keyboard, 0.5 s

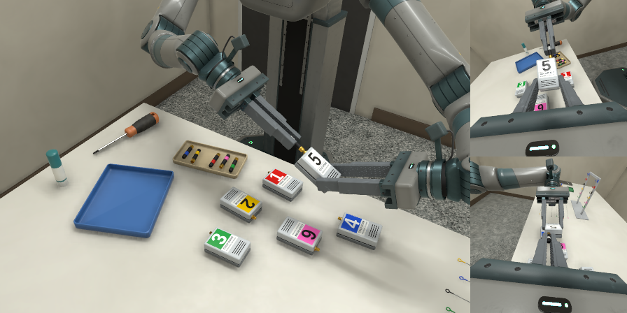R 109 526 664, 72 46 -53, -58 -3 -82, 8. L 179 564 597, -82 38 44, 52 16 84, 49. Camera 702, 0 65 76, 100 0 0

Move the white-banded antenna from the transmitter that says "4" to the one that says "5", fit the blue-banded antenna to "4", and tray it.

R> s1 k32 q20 j23 z10 L> x10
